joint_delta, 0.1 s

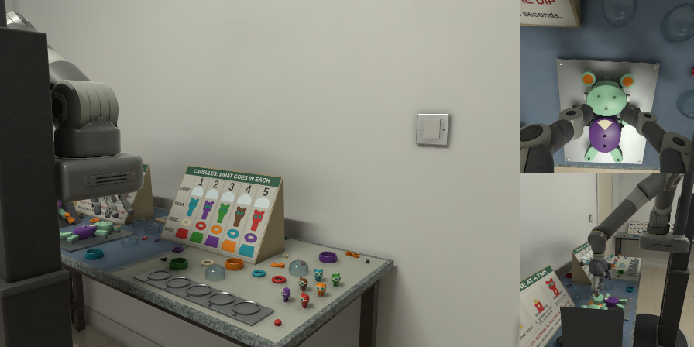R joints -98 57 -48 109 48 52 86, 316 445 89, 0 0 -100, 8 -100 0, 35, tips 0 -30 176, 30 121 160, 0 28 178, -30 124 157. Torso joints 855. Base. Camera -376 -929 441, 73 67 -15, 67 -74 1

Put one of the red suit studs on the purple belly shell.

R500500500500500500500505t500497501i500504496m500504501r500500500 B500500500
